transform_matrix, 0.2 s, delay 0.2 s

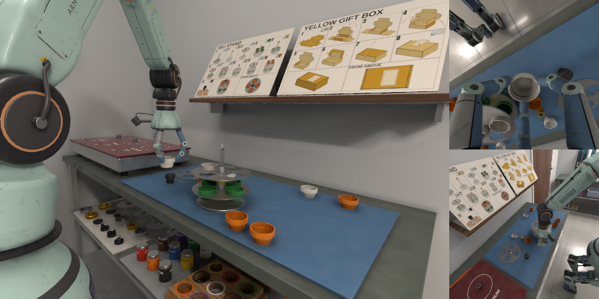R 358 209 134, 0 0 -100, 86 51 0, 48, tips 0 -32 146, 28 16 146, -28 16 146. Base. Camera -63 -448 291, 72 68 -17, 69 -72 2
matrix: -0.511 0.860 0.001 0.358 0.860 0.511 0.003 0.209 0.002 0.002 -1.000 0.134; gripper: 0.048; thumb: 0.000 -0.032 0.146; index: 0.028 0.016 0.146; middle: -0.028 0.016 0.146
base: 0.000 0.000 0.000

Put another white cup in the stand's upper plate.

matrix: -0.453 0.891 0.002 0.352 0.891 0.453 -0.002 0.116 -0.002 0.001 -1.000 0.164; gripper: 0.034; thumb: 0.000 -0.024 0.144; index: 0.017 0.010 0.143; middle: -0.019 0.011 0.143
